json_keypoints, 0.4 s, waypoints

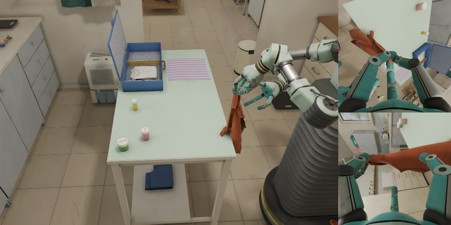R 513 -61 1033, 91 38 -17, -33 41 -85, 119, tips 0 -68 147, 58 34 147, -58 33 147. L 614 -14 1128, 51 -19 -84, 85 22 47, 0, tips 0 0 145, 9 2 146, 1 -13 146. Base. Camera 944 952 1855, -2 -75 -66, -100 4 -1
{"right": {"points": [403.9, -106.6, 1053.6, 536.0, -88.8, 1091.9, 489.6, -32.5, 973.5], "thumb": [0.0, -68.2, 147.0], "index": [58.0, 33.7, 146.8], "middle": [-58.3, 33.4, 147.2]}, "left": {"points": [552.9, 7.8, 1228.9, 622.9, -12.2, 1133.0, 605.9, -16.7, 1123.6], "thumb": [0.0, 0.4, 145.1], "index": [8.9, 2.4, 146.1], "middle": [1.0, -13.4, 146.2]}, "base": [0.0, 0.0, 0.000]}

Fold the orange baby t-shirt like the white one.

{"right": {"points": [453.6, -85.7, 1071.4, 585.8, -69.2, 1110.5, 539.9, -11.9, 991.4], "thumb": [0.0, -68.3, 146.9], "index": [58.5, 34.2, 146.7], "middle": [-58.9, 33.6, 147.0]}, "left": {"points": [551.0, 8.2, 1233.3, 641.5, -6.4, 1148.7, 583.8, -21.6, 1116.7], "thumb": [0.0, -26.4, 124.0], "index": [-29.5, 17.2, 111.0], "middle": [30.5, 17.4, 110.4]}, "base": [-0.1, 0.0, 0.000]}
